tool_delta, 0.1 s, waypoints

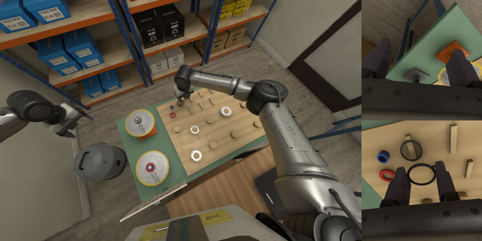R 15 605 379, 0 100 0, 91 0 42, 40. L -430 485 166, 0 100 0, 56 0 83, 85. Base. Camera 688, 0 93 36, 100 0 0

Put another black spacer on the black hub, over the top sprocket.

R486428464500500500490 L500500499500499499500 B500500500
